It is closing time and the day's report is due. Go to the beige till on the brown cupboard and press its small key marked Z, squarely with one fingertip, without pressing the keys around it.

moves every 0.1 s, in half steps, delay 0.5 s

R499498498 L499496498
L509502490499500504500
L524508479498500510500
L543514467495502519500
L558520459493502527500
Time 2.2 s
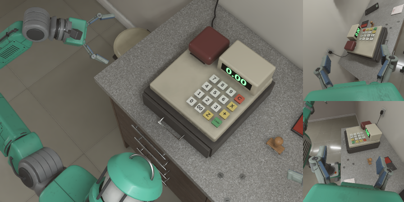C564 R588759328446546570584527547116e593761213 L459757423591541503485540410116e345785403

L568526451492502531500
L574530444492502533500
L577532441489502534500
L578534441489502534500
L578536443491504537500e604418511
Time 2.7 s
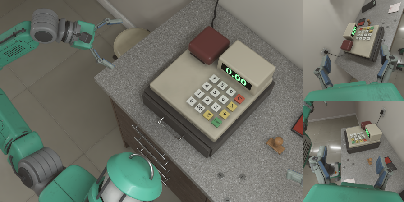C564 R588759328446546570584527547116e593761213 L465759419586550501480536409116e348780404

L576536445491504535500e614428508
L574536444489502534500e617436502
L572538444489502534500e621432487
L572540444491504535500e624424467
L571542446491502535500e627424451
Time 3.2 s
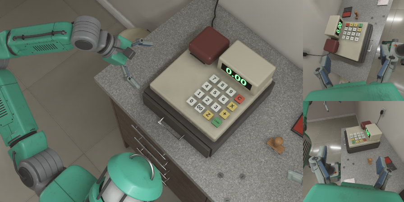C564 R588759328446546570584527547116e593761213 L486769405566575494470519407116e366756409

L569544447489502534500e632436442
L566550450490502533500e637452437
L563556454492502533500e640472434
L559560455491502535500e642500444
L549562461490502533500
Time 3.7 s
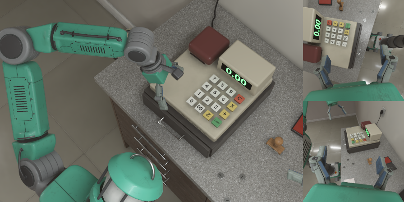C564 R588760328446546570584527547116e593761213 L506780390537591485464499407116e398737406

L536564472491502527500
L520556484495502521500
L506542491496502516500
L499524496498500510500
hold
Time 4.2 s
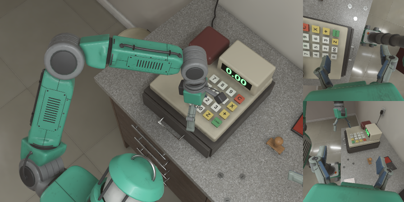C564 R589760328446546570584527547116e593761213 L524795378505597475466479408116e434726390

hold
R496496499
hold
hold
L494496500
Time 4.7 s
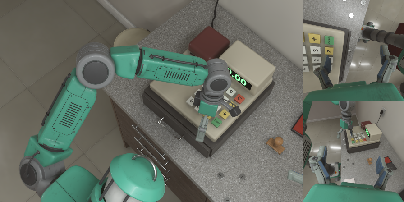C564 R589760328446546570584527547116e593761213 L529807374489595471469469410116e451734387

L494494500
hold
L496496499
hold
L496500499
L498516501
L500532502e516522512
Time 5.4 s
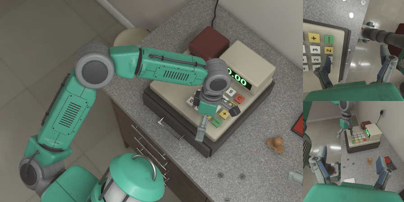C564 R589759328446546570584527547116e593761213 L529807374490595471469469410116e451734387

L500544502
L498546501
L496538501
L496524501
L496518501
L496516499
L498510500
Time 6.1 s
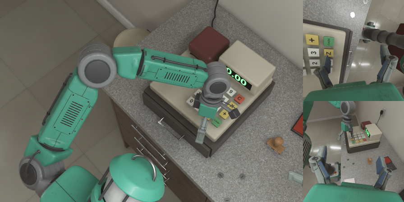C564 R589759328446546570584527547116e593761213 L529813375490595471469469410116e452737389

hold
L496500499
hold
hold
L498484500
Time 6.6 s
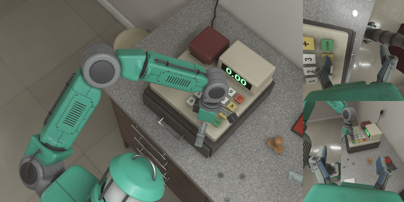C564 R589759328446546570584527547116e593761213 L529821375490595471469469410116e454739390

L496466499499500498500
L496450499499498489500e482474489
L492440498500496482500e467458484
L488436497502494474500e450444475
L484438496504490468500e437444478
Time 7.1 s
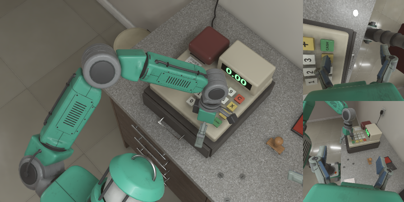C564 R589759328446546570584527547116e593761213 L529821375490595472469470410116e454739390

L481442495504490466500e427452488
L475446494504490466500e420462497
L469450492504490466500e416468498
L464454489504490466500
L464462489503492470500
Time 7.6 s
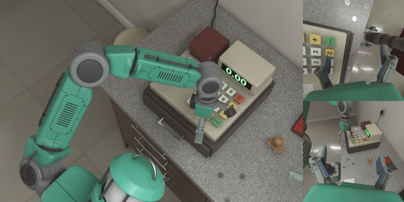C564 R589759328446546570584527547116e593761213 L528808374506596473468476408116e442726385

L466468487502492474500
L471478491503494480500
L479484495501496486500
L486492497
L494496499
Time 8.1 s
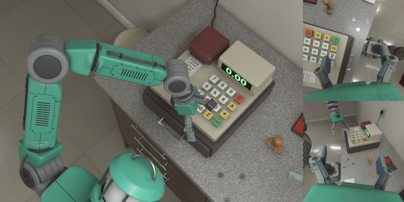C564 R589759328446546570584527547116e593761213 L522796373535591478471488405116e422718383

L498498500500500500500
hold
hold
hold
hold
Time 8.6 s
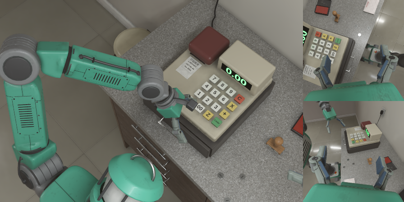C564 R588759328446546570584527547116e593761213 L516791370550585482474494403116e409714381

hold
hold
hold
hold
hold
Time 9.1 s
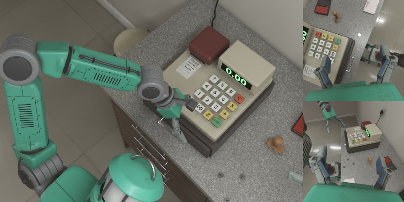C564 R589759328446546570584527547116e593761213 L516791370550585482474494403116e409714381

hold
hold
hold
hold
hold
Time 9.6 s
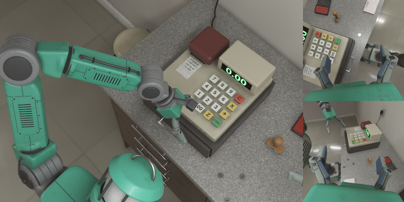C564 R589759328446546570584527547116e593761213 L516791370550585482474494403116e409714381

done
